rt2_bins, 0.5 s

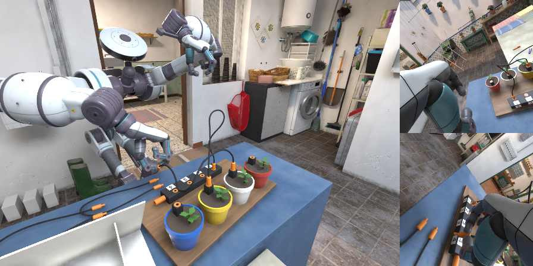R 763 -374 102, 33 -11 -94, 34 94 1, 0, tips 24 44 133, 30 68 135, 9 55 79. L 718 -58 359, 18 0 -98, -98 0 -18, 16, tips 24 -32 133, 26 -84 136, 9 -54 93. Base. Camera 1166 -745 455, -51 76 -39, 83 56 0

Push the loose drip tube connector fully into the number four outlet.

0 165 130 135 100 40 139 254 129 132 125 129 124 125 128 128 128 128 128 128 128 128 128 220 128 128 128 128 128 128 128 128 128 128 128 128
